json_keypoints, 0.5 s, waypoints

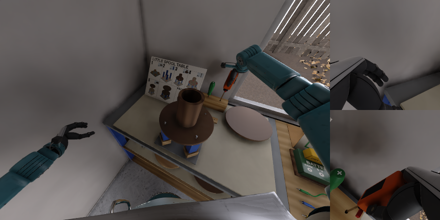R 652 -468 236, -5 -8 -100, 82 -58 1, 29, tips 28 24 124, 23 74 126, 4 63 124. L 457 344 156, 58 -58 -57, -71 -71 0, 57, tips 15 -11 124, 21 -83 125, 4 -83 125. Base. Head -6 48. Camera 126 -8 625, 66 -7 -74, -10 -99 0
{"right": {"points": [657.0, -459.4, 355.7, 631.4, -454.2, 236.0, 671.8, -482.6, 236.3], "thumb": [27.6, 24.1, 123.8], "index": [22.9, 74.1, 125.7], "middle": [3.6, 63.0, 123.6]}, "left": {"points": [387.1, 413.2, 224.6, 429.5, 316.5, 155.7, 484.0, 371.2, 155.8], "thumb": [15.4, -10.6, 124.5], "index": [20.7, -82.8, 125.5], "middle": [3.8, -82.8, 125.4]}, "base": [0.0, 0.0, 0.000], "head": [-0.100, 0.840]}

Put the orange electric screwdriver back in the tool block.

{"right": {"points": [656.5, -460.3, 347.7, 637.0, -458.3, 228.0, 665.4, -478.3, 228.1], "thumb": [25.1, 64.1, 105.7], "index": [20.0, 37.1, 110.7], "middle": [5.3, 62.5, 123.3]}, "left": {"points": [387.1, 413.5, 224.7, 429.3, 316.7, 155.7, 483.9, 371.3, 155.9], "thumb": [15.5, -10.3, 124.4], "index": [20.7, -82.2, 125.5], "middle": [3.9, -83.0, 125.4]}, "head": [-0.098, 0.840]}
